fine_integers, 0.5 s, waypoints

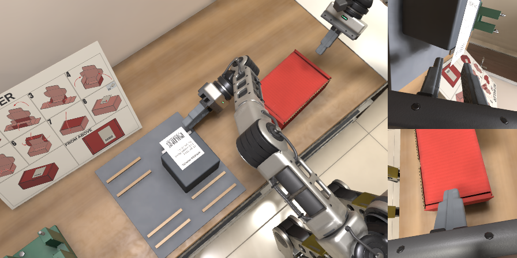R 492 -128 141, -9 64 -77, 99 14 0, 0. L 545 297 93, -5 93 -37, -2 37 93, 28. Camera 201 541 1059, 31 -23 -92, -59 -81 1
49175,-12841,14149,-16734,-19240,-6117,0,54488,29652,9300,688,-25785,-17446,2761

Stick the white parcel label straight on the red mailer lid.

49072,-12834,14184,-16761,-19301,-6150,0,54350,31466,8900,681,-25795,-17443,2361
